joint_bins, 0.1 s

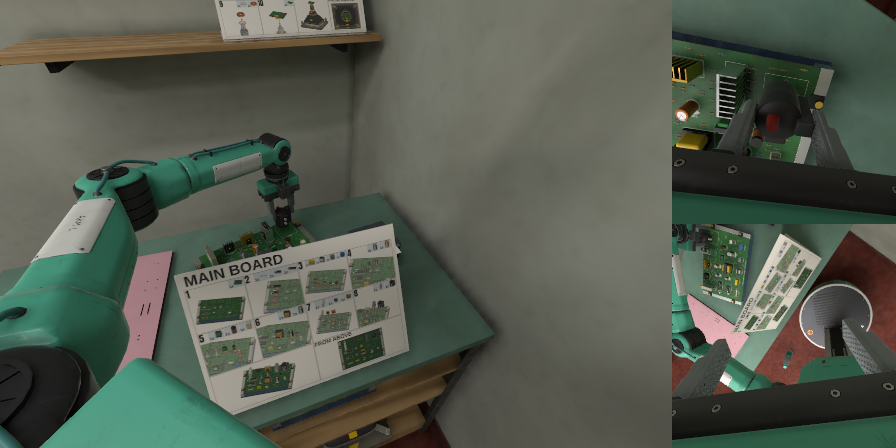R joints 146 4 -94 61 -38 104 -111, 460 76 1499, 8 18 -98, -4 -98 -19, 110. L joints 78 53 -85 63 85 -82 74, 691 512 883, 0 1 -100, 89 -45 -1, 51. Torso joints 640. Base. Camera 132 41 1440, 68 35 -65, 45 -89 0

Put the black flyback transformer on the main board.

128 128 128 128 128 128 128 255 127 128 128 127 128 129 128 95 128 128 128 128
